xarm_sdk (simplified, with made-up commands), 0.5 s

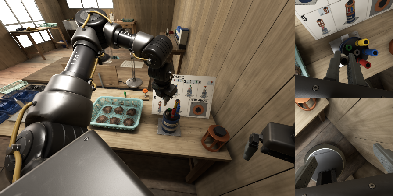R 369 -125 359, 19 -23 -95, 6 -97 25, 110. L 518 261 251, 39 -1 -92, -3 -100 -1, 14. Head 40 41. Camera 115 54 632, 58 49 -65, 64 -76 0
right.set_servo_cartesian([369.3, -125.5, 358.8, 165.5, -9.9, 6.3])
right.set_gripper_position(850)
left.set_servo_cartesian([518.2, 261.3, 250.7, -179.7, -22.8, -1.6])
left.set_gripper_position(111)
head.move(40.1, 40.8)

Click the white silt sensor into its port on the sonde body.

right.set_servo_cartesian([369.2, -125.4, 359.2, 165.5, -10.0, 6.3])
left.set_servo_cartesian([512.8, 232.7, 229.4, -179.7, -22.7, -3.0])
left.set_gripper_position(4)
